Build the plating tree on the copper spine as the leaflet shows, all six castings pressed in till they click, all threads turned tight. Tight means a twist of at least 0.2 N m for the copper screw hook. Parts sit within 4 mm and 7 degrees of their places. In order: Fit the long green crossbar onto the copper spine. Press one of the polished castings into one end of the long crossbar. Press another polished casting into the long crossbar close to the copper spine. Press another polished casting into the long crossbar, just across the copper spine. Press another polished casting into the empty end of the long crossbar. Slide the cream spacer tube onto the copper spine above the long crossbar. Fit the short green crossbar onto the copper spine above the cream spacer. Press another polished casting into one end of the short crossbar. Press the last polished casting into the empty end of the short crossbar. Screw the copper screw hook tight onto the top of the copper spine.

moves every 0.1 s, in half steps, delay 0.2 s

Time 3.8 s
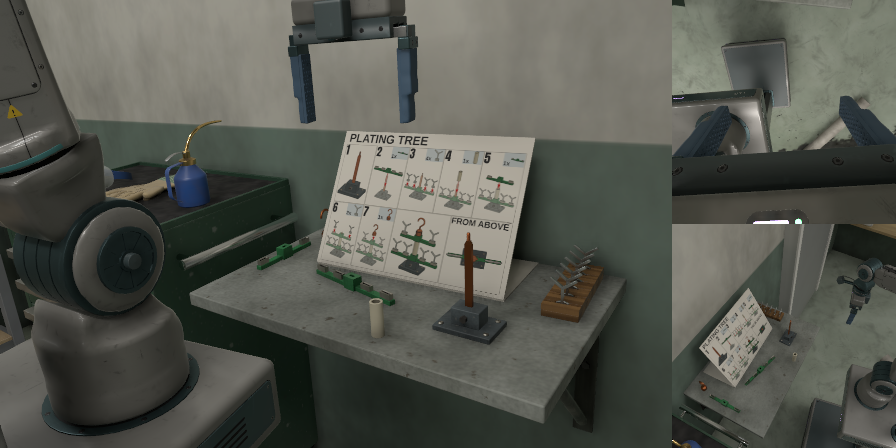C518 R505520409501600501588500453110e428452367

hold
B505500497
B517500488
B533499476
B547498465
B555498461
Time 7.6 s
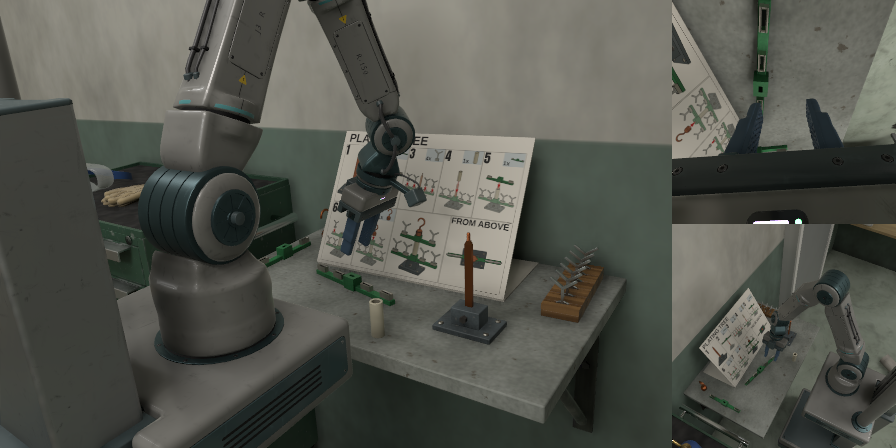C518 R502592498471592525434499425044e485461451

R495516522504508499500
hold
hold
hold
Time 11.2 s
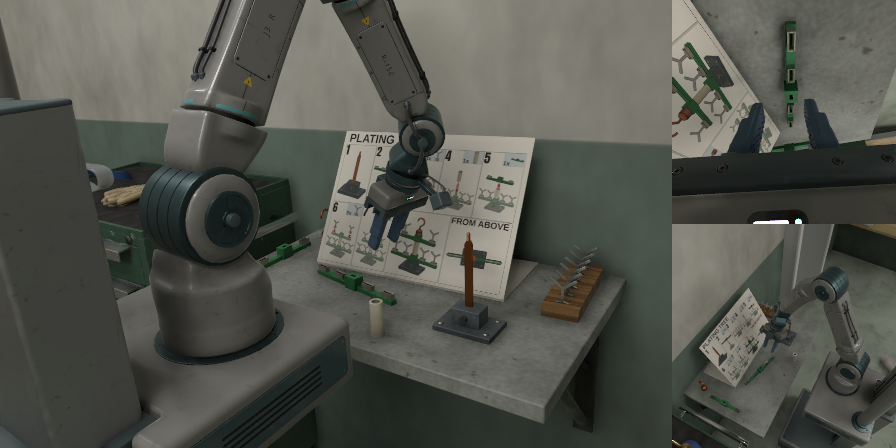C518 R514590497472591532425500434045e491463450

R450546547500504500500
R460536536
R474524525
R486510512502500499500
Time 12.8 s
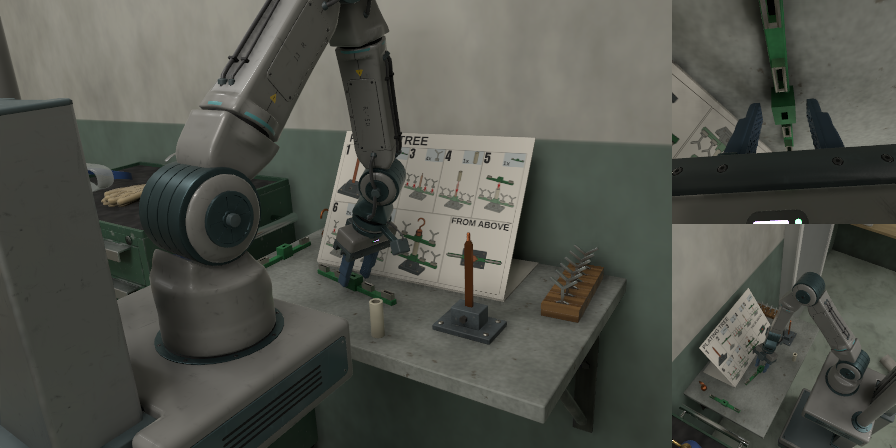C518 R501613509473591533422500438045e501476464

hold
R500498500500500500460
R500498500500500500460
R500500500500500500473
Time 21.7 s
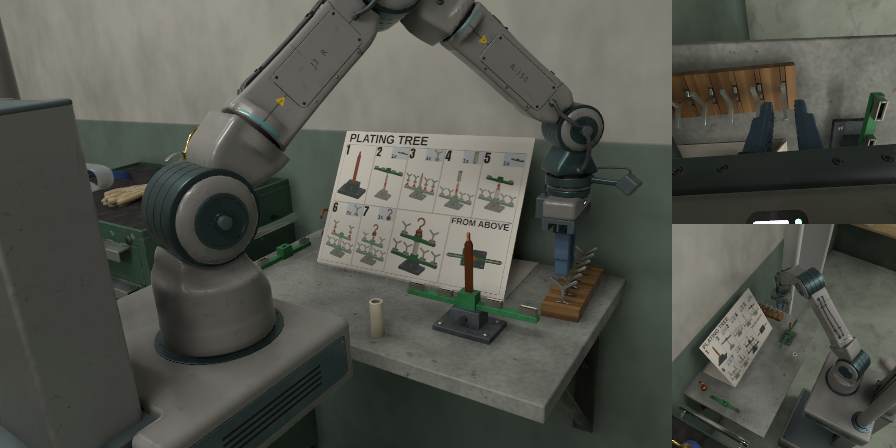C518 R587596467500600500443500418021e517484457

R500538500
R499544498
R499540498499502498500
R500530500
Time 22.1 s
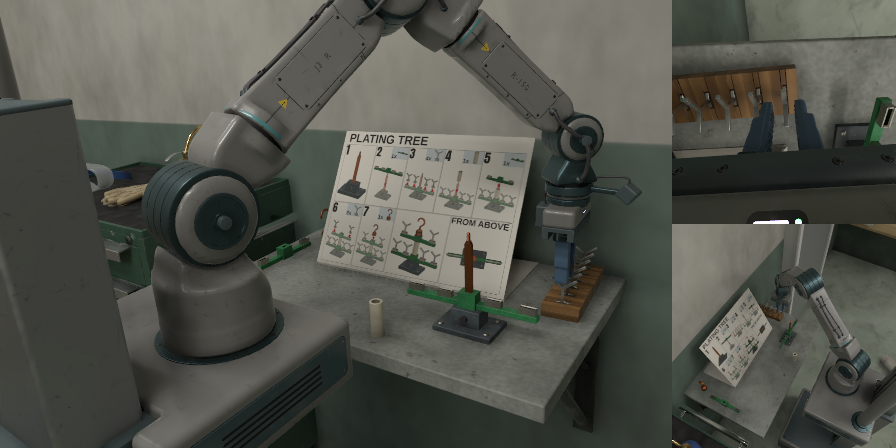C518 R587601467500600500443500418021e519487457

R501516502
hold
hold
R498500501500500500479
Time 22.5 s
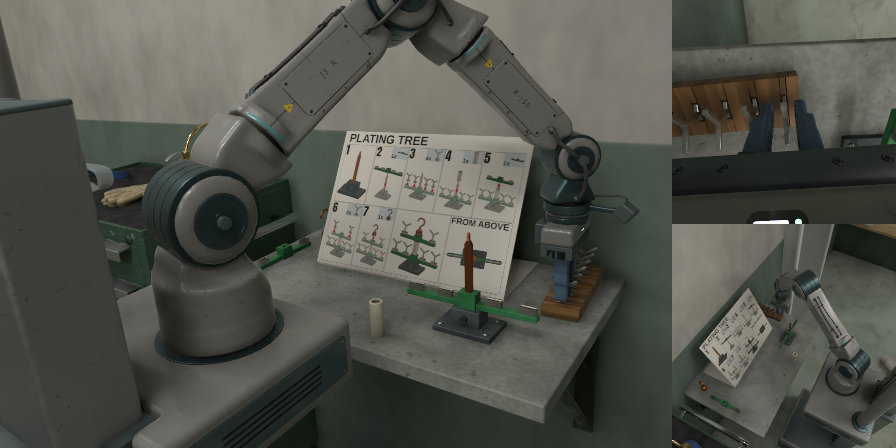C518 R587607467500600499443500418021e521490459

hold
R500500500
hold
hold
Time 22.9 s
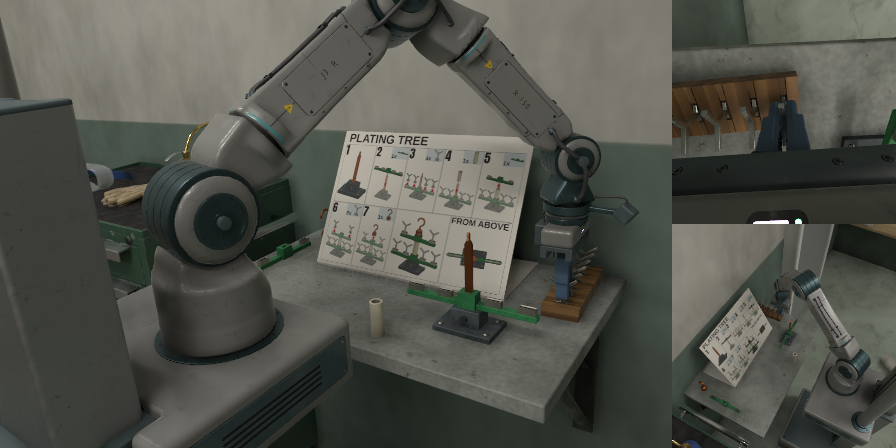C518 R587607467500600499443500418004e521490459

hold
R500484500
R497468500
R481454503
R460448508
R428448516
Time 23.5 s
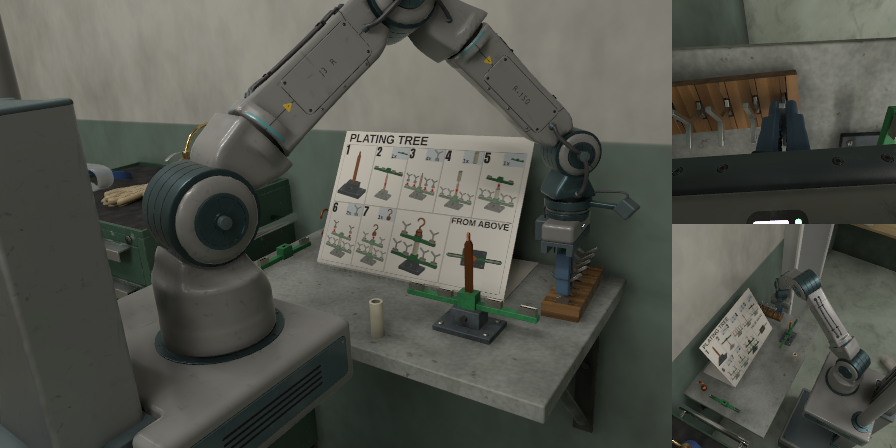C518 R587604467500600499443500418004e520488458

R399454522500502500500
R381464523500504500500
R376474523
R375482521500504503500
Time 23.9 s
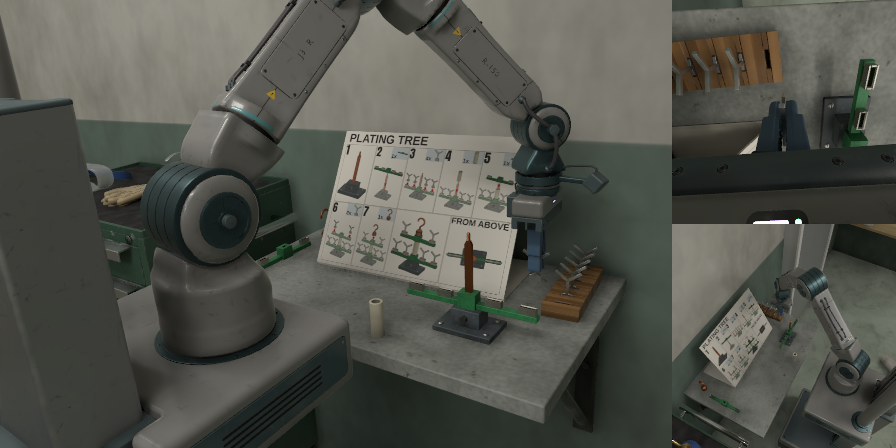C518 R573594469501600500442500418004e508477458

R375486518498504501500
R381486516498504501500
R392484514
R420486510
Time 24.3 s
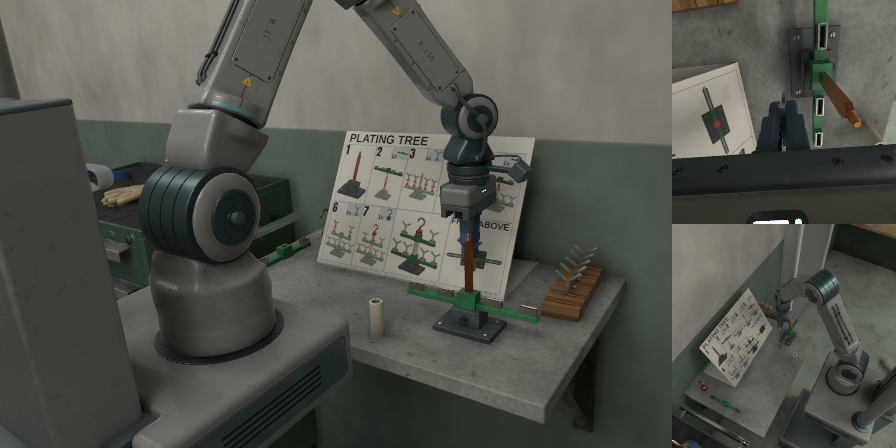C518 R547590474501600500440500420004e491466456

R447490505
R474494503
hold
hold
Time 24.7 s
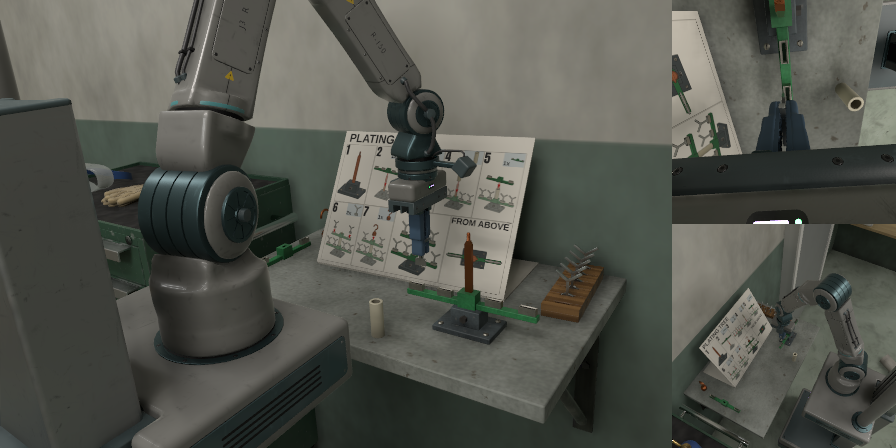C518 R529587476500600499439500421004e479460452

hold
R500516500
R500530500
R500538500
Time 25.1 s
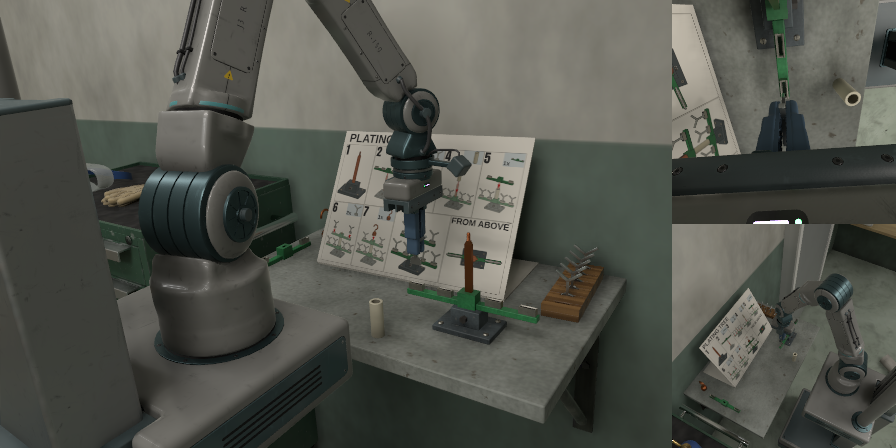C518 R528587476500600500439500421004e479460452

R502536499
R500530500
R500522500
R500518500
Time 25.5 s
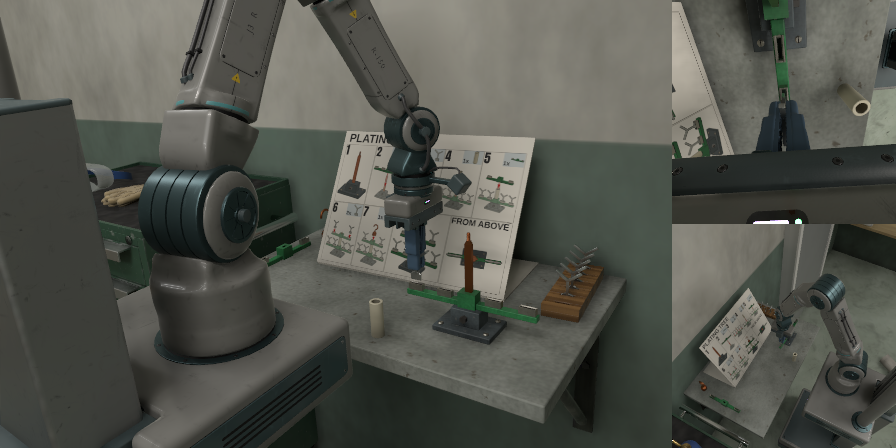C518 R528595476500600499439499421004e482463456

R500518500
R500518500
R500516500
hold
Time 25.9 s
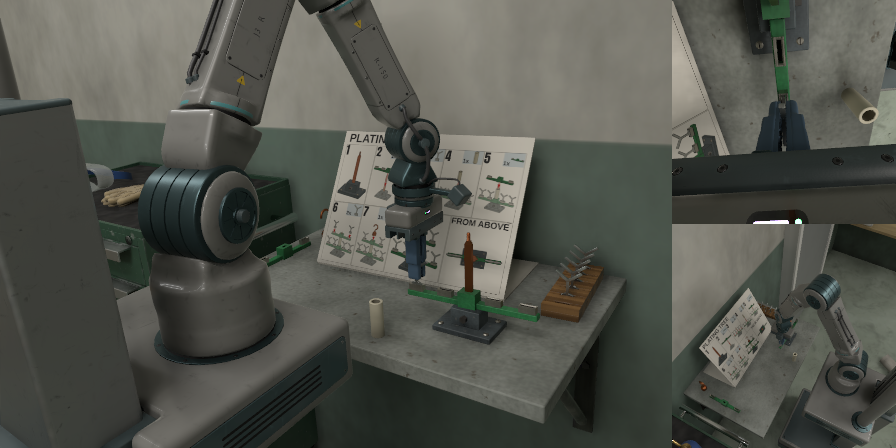C518 R528598476500600499439500421004e485465458

hold
R500508500
R500502500500500500512
R500498500
R500494500
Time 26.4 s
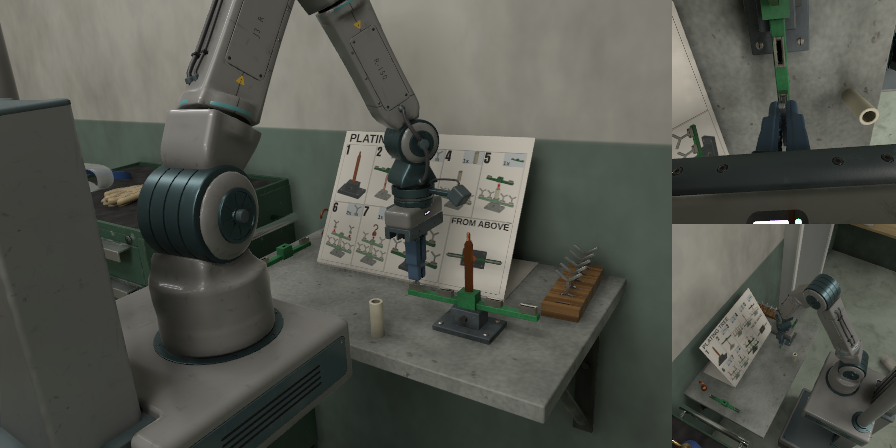C518 R528598476501600499439500421005e485465459

R500478500
R501464502
R501454502
R508454501500500500504
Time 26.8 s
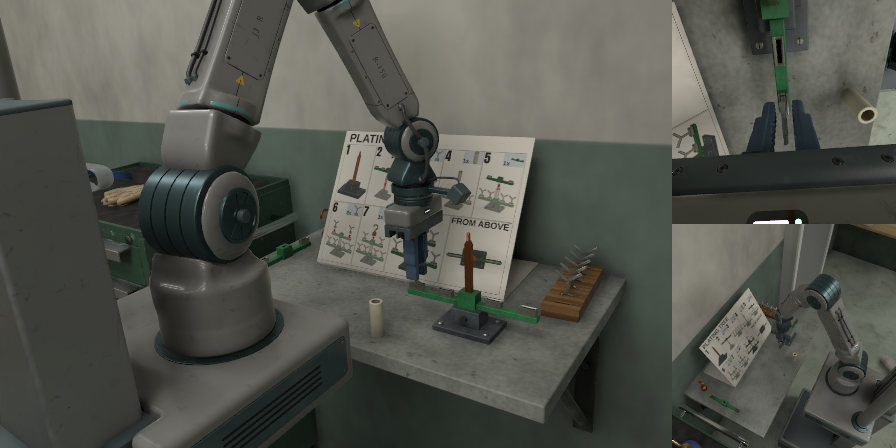C518 R528597476501600499439500421016e484464458

R533462502
R564474502499500498500
R597490497494498492500
R617504494490496488500
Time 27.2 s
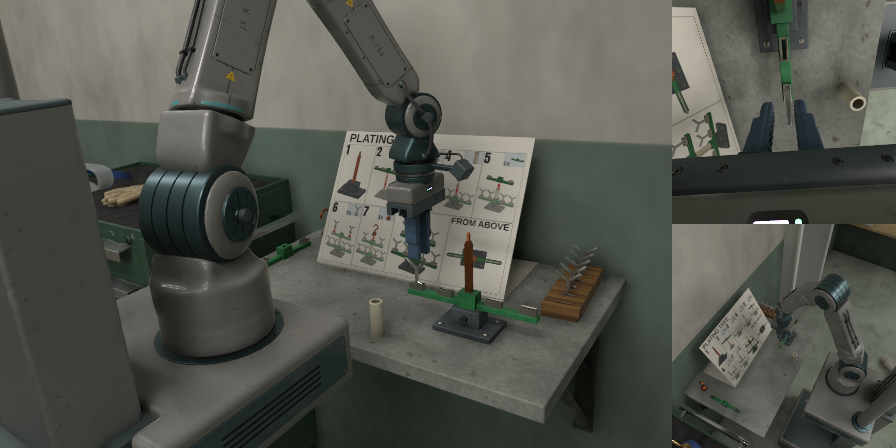C518 R531588476501600500439500421020e480461453

R626518489487494485500
R629524486487494482500
R628528487489496483500
R624528490493498488500
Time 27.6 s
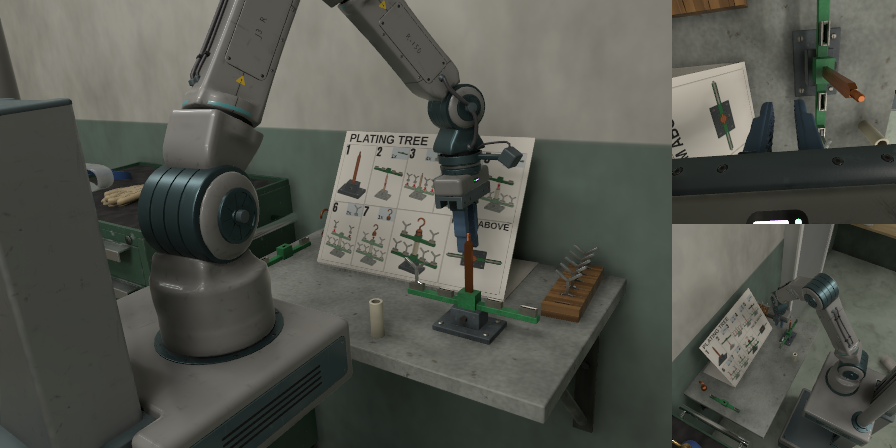C518 R557588475510599492441499419020e492470463

R619526492496498493500
R607522494
R578516497
R551510499
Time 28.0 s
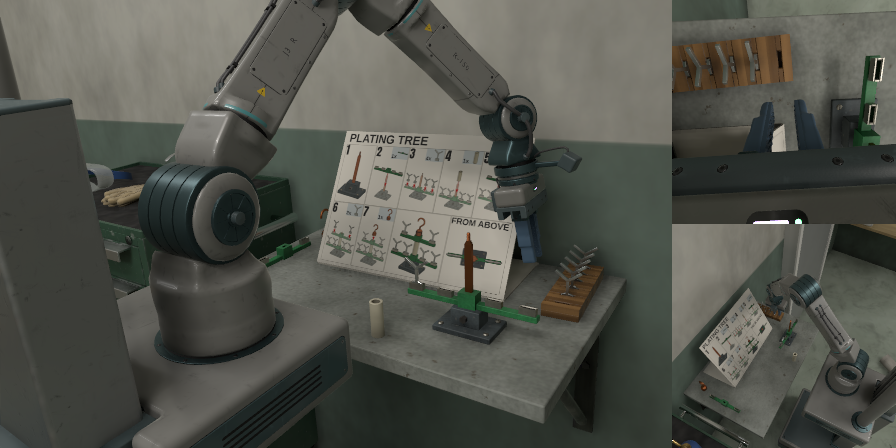C518 R579593473516598488443499418020e503480467

R524504501
hold
hold
hold
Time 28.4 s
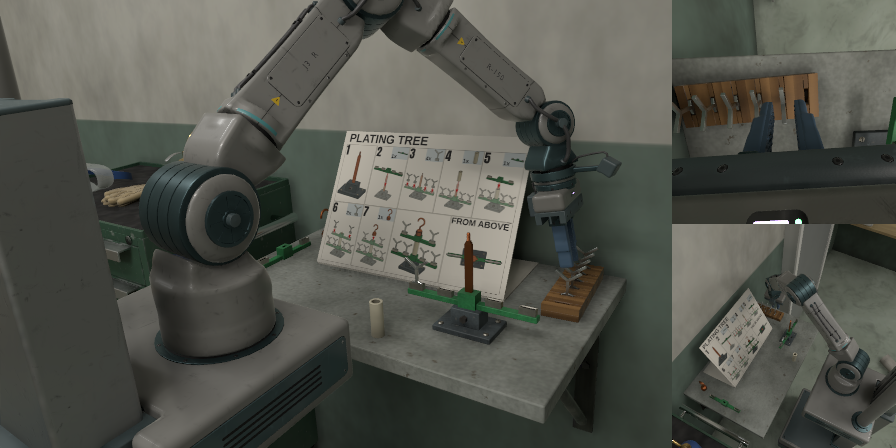C518 R591596473517598488443500418020e511486467

R500512503
R500526503
R498540501
R500546500
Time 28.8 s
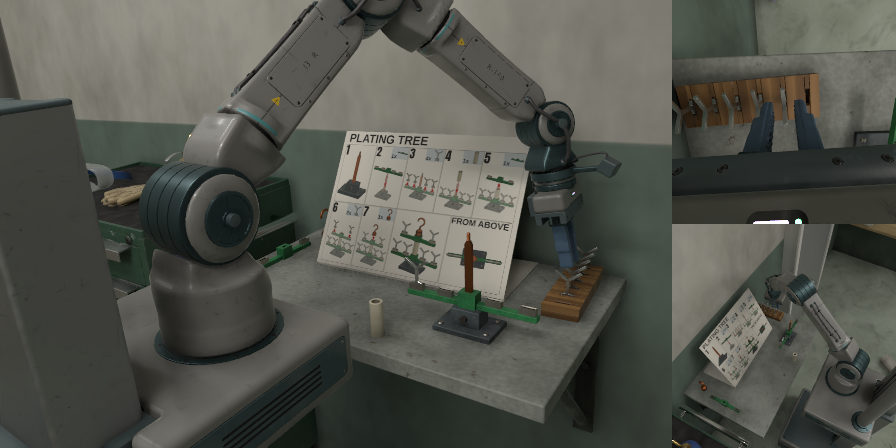C518 R591596473517598488443500418020e512487467

R500542500
R500532500
R499516498
R499506498
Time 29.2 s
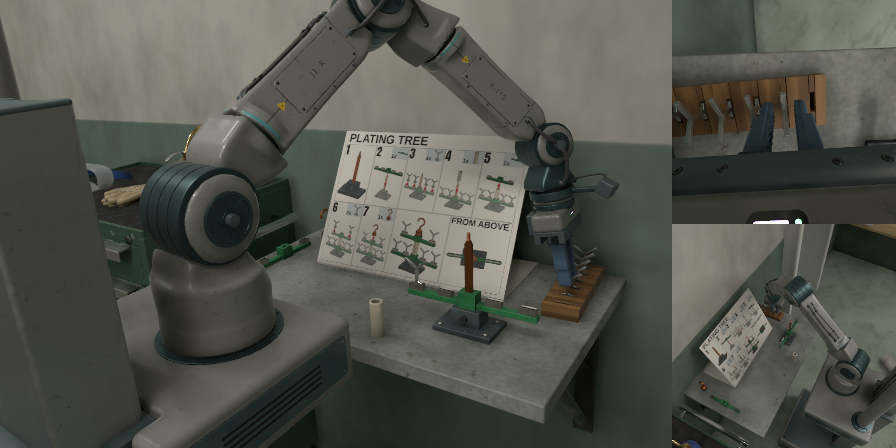C518 R591605473517598488443500418020e515491469

hold
R500500500500500500480
hold
R500500500
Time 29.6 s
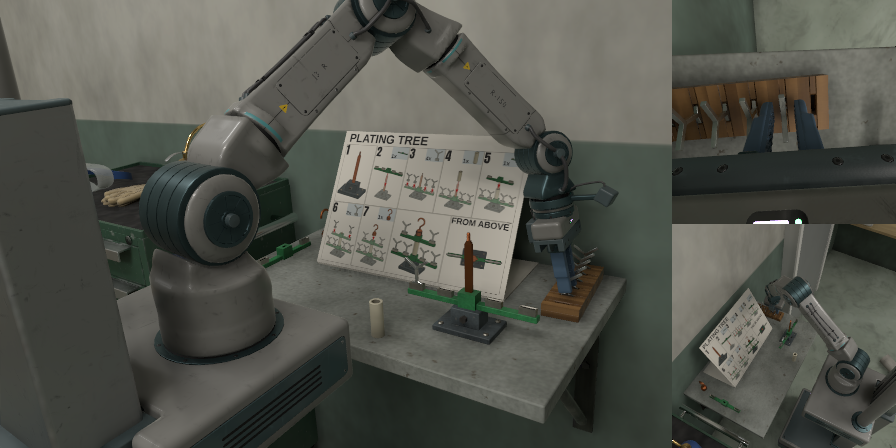C518 R591607473517598488443500418020e515493469

hold
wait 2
R500484500
R497466500
R473450496
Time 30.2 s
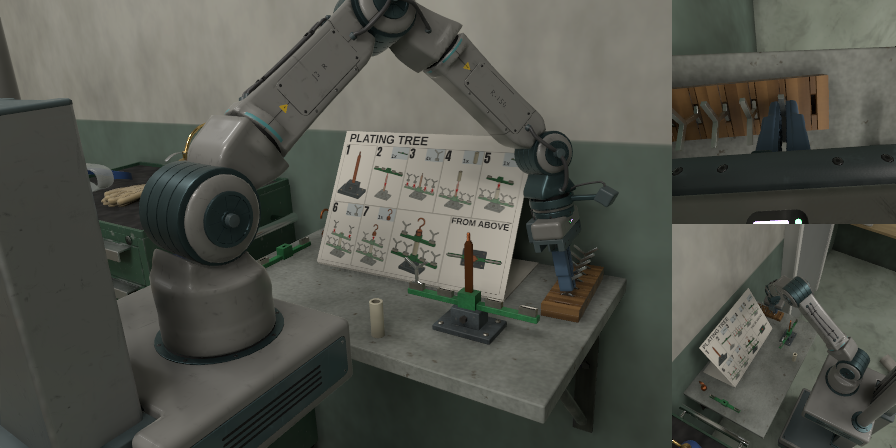C518 R591607473517598488443500418004e515493469

R442446493500502500500
R407446497500504500500
R382448502500504500500
R369456502500504500500
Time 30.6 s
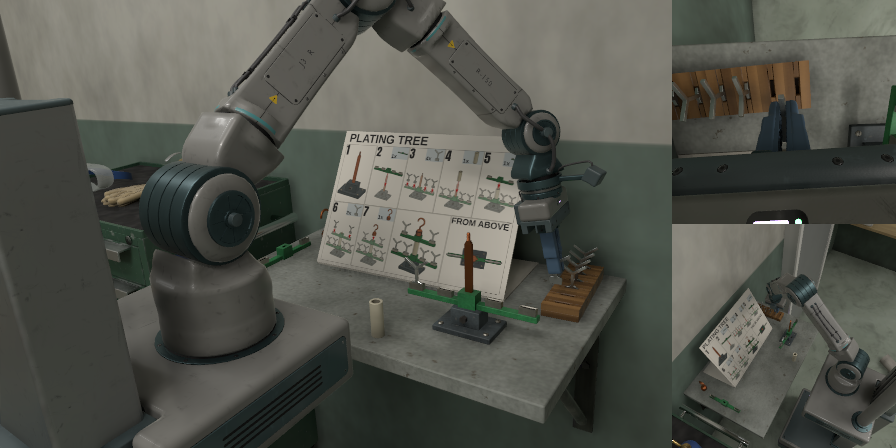C518 R583597472518598488442501418004e509485467

R364464499498506501500
R369474490
R378482482
R407490476
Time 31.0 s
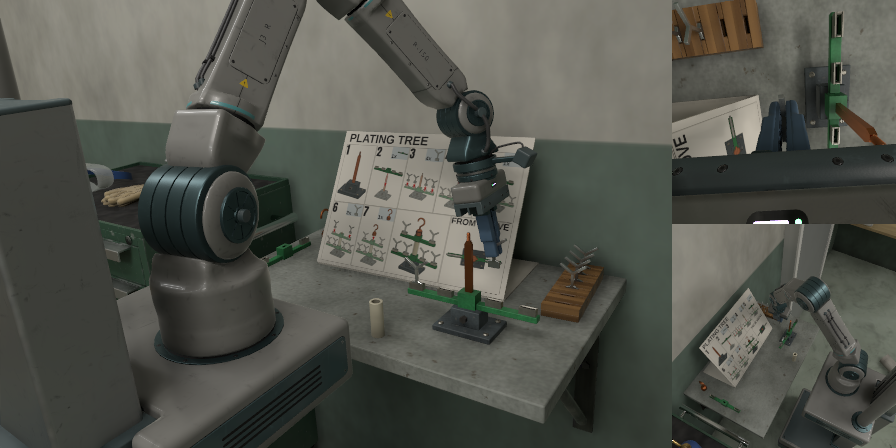C518 R556589473517598488440501420004e489470465

R438496479
R470498489
hold
R500500500
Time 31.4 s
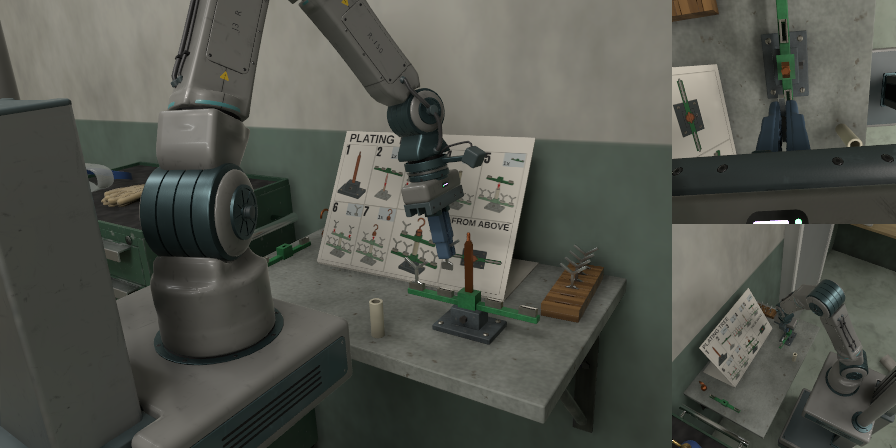C518 R539587468517598487439500420004e476462459

hold
hold
hold
R500514500500502500500
R502530499
